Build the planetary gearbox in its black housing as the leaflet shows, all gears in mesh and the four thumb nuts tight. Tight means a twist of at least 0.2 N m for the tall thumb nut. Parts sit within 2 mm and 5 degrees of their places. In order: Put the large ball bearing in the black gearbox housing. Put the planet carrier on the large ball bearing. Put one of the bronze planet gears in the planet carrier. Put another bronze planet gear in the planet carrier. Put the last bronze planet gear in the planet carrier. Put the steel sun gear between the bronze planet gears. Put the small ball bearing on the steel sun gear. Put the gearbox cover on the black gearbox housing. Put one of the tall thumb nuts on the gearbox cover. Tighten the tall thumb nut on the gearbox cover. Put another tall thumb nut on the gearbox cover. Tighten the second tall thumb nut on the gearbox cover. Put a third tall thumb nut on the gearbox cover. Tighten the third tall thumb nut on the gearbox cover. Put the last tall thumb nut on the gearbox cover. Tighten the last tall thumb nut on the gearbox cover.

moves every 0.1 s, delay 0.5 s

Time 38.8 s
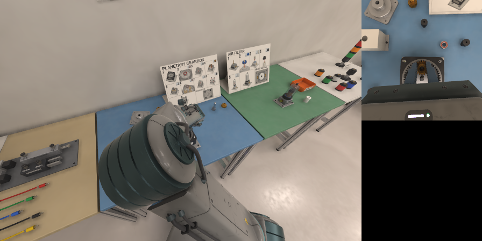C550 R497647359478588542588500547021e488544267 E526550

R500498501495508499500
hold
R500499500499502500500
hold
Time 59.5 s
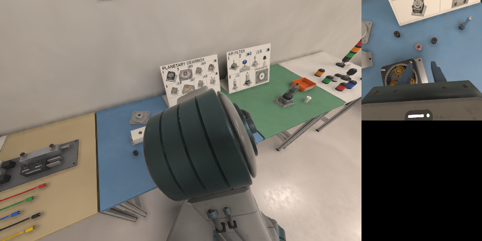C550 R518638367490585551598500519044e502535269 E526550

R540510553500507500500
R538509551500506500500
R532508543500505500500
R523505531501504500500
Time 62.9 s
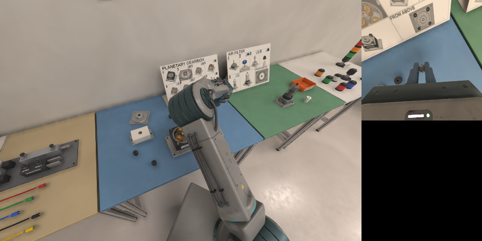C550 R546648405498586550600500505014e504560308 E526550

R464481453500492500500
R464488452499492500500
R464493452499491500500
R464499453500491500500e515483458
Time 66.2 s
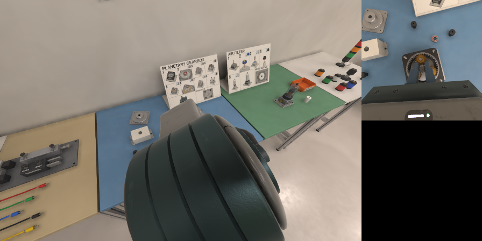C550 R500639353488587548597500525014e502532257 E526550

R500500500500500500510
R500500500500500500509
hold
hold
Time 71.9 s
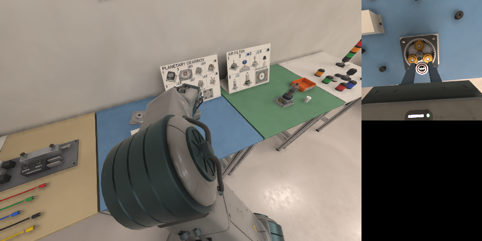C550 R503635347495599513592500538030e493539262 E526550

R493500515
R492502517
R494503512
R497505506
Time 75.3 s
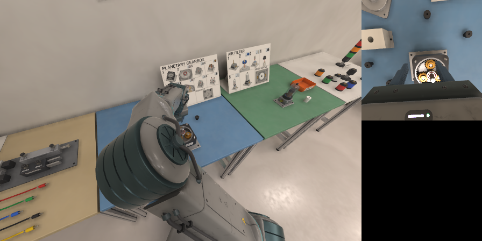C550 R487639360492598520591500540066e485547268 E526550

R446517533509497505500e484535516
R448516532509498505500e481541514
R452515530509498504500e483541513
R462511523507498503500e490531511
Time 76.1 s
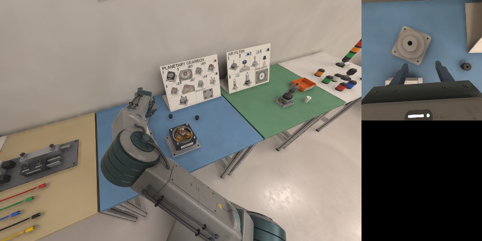C550 R444653387479589541589500546066e470572280 E526550

hold
R497504505500500500496
R493509511
R492516516
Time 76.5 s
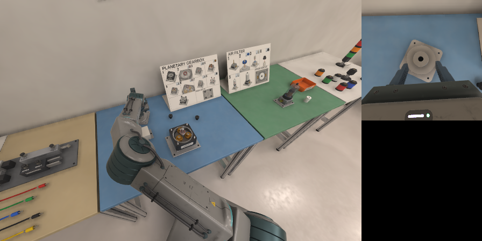C550 R432656393475585546588500547066e468581284 E526550

R492519515
R495521509
R498520504
R500513500
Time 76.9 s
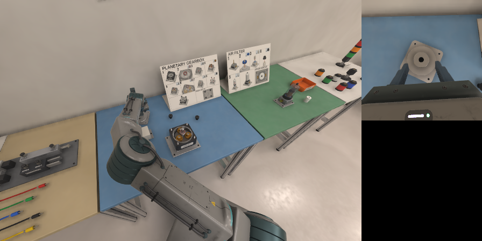C550 R432656394475585547588500547062e467582285 E526550

R500505499500500500460
R500500500500500500460
R500499500500500500460
R500499500500500500490
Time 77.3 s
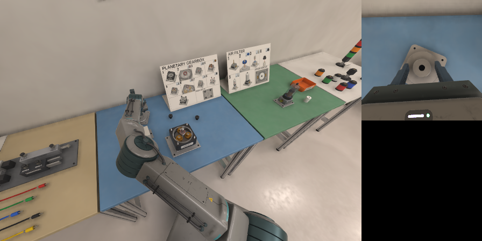C550 R429663400476585546588500547062e468591291 E526550

R500497500500500500490
R501488499501500500490
R504476497501499500500
R514466486500497501500
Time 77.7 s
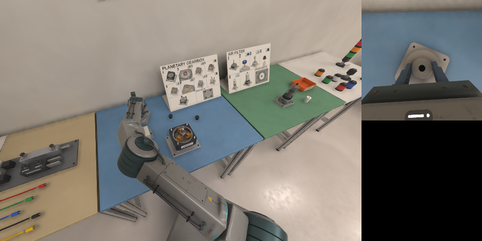C550 R429667400475585546588500547049e468593291 E526550

R526463474500495500500
R534463464500493500500
R538465459500492500500
R540468459499492500500e525440472
R541469458499492500500e530444473
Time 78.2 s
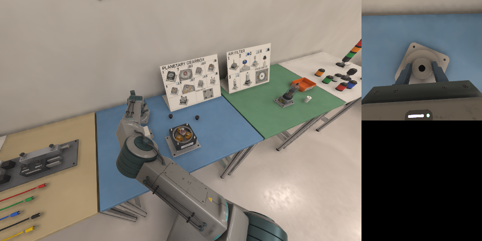C550 R429663399475585547588500547050e468590290 E526550

R542471458499492499500e534448474
R542475456499492499500
R543478456500492500500
R544482455500491500500
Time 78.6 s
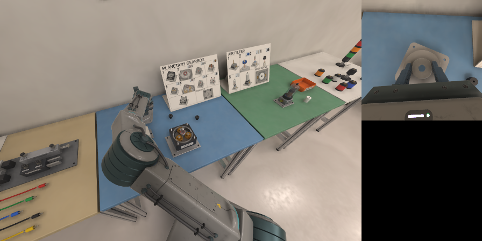C550 R441649387471584545584500555050e472568279 E526550

R545486454499491500500e551461479
R546490454499491500500e555465480
R545492455500491500500e559469481
R541493458500492500500e560474482
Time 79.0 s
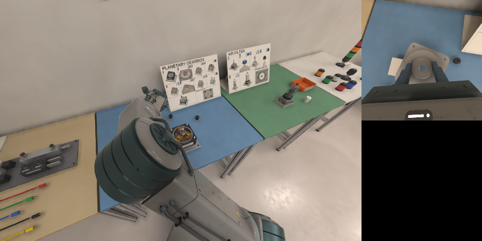C550 R457637370466585541577500564050e485547268 E526550

R531494468499494499500e550482487
R521497479499496499500
R510498490
R504499496500499500500
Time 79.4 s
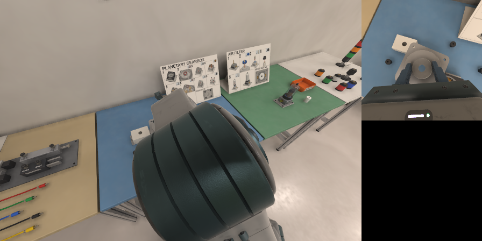C550 R475632352461585537569500572050e505531259 E526550

hold
hold
hold
R504499505
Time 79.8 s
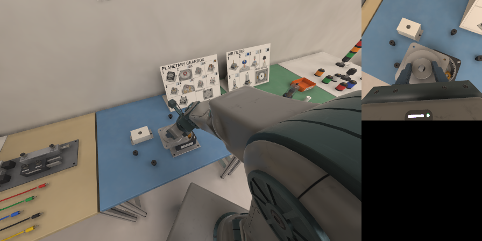C550 R488630338459585533562500578050e525523253 E526550

R508499512
R516499523
R522499530500501500500
R523501530
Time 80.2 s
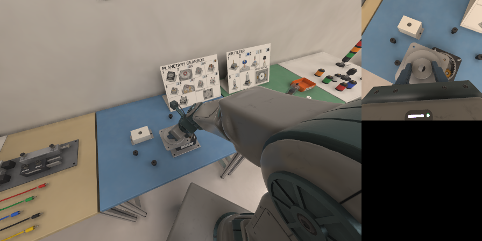C550 R489630337458585532562500579050e527523253 E526550

R518502524
R510503513
R504504505
R501505500
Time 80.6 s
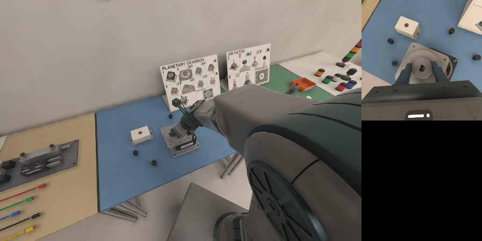C550 R492630342458585532562500579050e523524255 E526550

R500505500
R500505500e500501504
R500505499e500501504
R501507499e498502505
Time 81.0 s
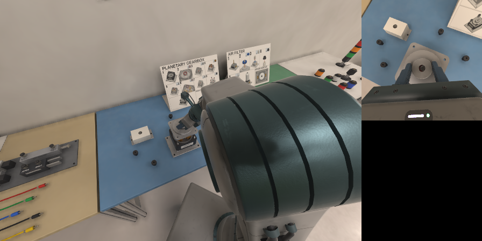C550 R499631352459585533562500578050e516527263 E526550

R500509499e495504506
R500514500e493506509
R500517500e492507511
R501517499
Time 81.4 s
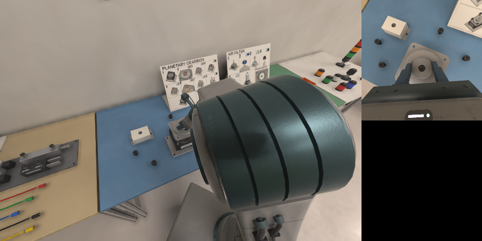C550 R499633352459585533562500578050e514528264 E526550

R501515499
R501513499
R501512500
R501508500
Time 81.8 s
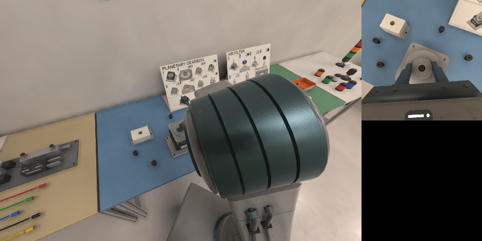C550 R499638352459585533562500578050e511531268 E526550

hold
hold
R500502500499500500510
hold
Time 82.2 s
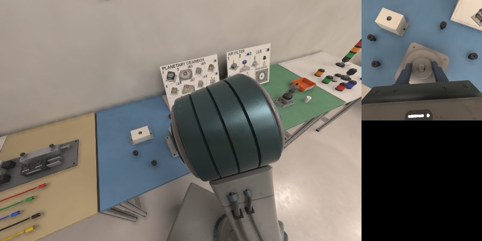C550 R499644352459585533562500578050e509533271 E526550

R500502500
hold
R500498499
R500488499
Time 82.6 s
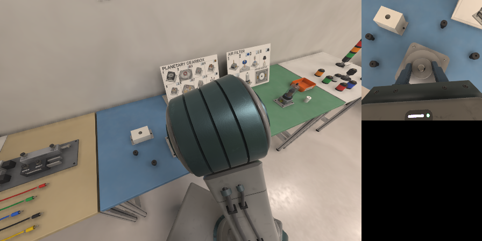C550 R499646352459585533562500578050e508533273 E526550

R501476496500501499500
R502469485499504498500e527479467
R503468473497507496500e541475458
R504472472497507496500e543479461
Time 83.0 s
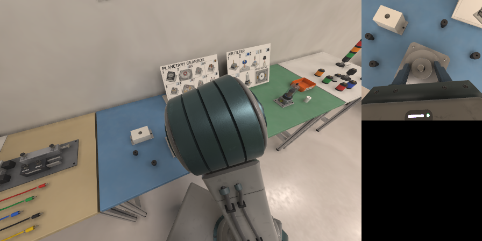C550 R499646352459585533562500578060e507534273 E526550

R504481481498505497500e531487474
R502491489498503498500e518494486
R500494492498502498500
R501494491498502499500
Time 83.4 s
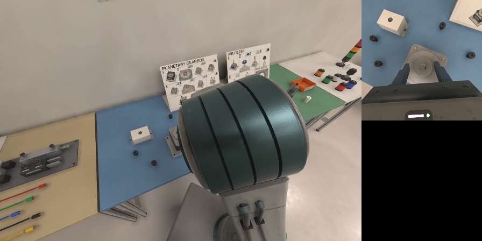C550 R500638350460586533564500577060e513529265 E526550

R501493491499502499500
R501493492499502499500
R501494491499501499500
R501494491499502499500
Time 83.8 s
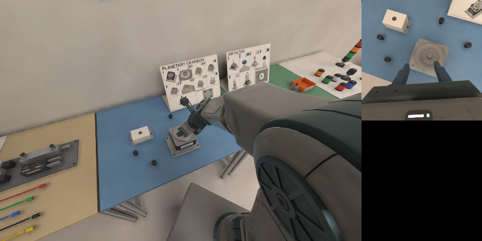C550 R501630341467589532570500572060e528523253 E526550

R501494491499502499500e503499489
R501493491498502498500e490501485
R501493491498502498488e481502482
R500490485497498497500
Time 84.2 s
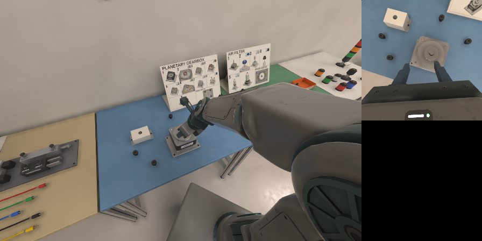C550 R501627337469590532572500570060e534521250 E526550

R497486473495492495500
R492488470494480493500
R486495474494468491500
R486503484494462492500
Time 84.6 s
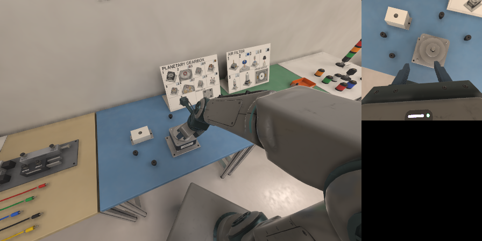C550 R502625334471591531573500568060e534521246 E526550

R487507491496465493500
R488508495498468494500
R488508497499470495500e559501555
R487509498499464494500e554508563
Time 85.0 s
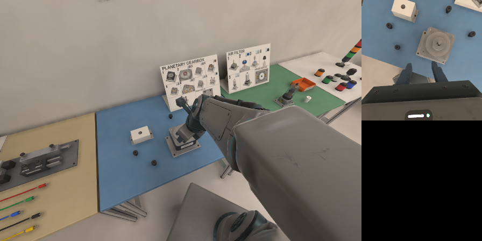C550 R500621325474594523565500576048e525523236 E526550

R483513497501454492500e535515567
R479516498503445490500e517519565
R478517498504440491500e504521559
R478517498505439493500e496522551
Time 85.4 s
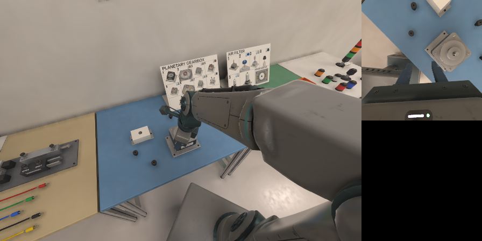C550 R495623320478597505521500598048e538521248 E526550

R476516499506439495500e493522545
R476516499505439497500e493524542
R475516498503438499500e493526541
R475517498502438500500e492529540
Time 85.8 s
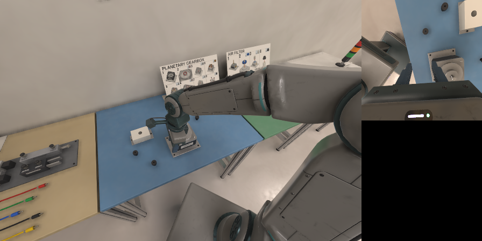C550 R488628319488599496461500592048e554526274 E526550

R474516498501438500500e491531540
R476518498500442500500e489533537
R479523498500449500500e487532533
R485529498500462500500e487529527
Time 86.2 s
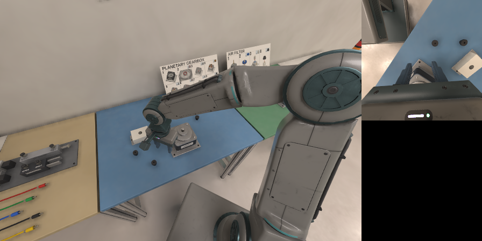C550 R479634318500600498405500530048e552535293 E526550

R491535498500478500500e487524521
R497535499500491500500e489519514
R500528500
R500517500
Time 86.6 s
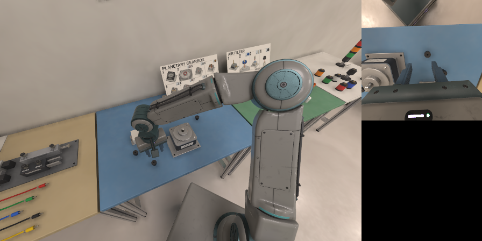C550 R469641318500600500415500448048e549547309 E526550

hold
hold
hold
hold
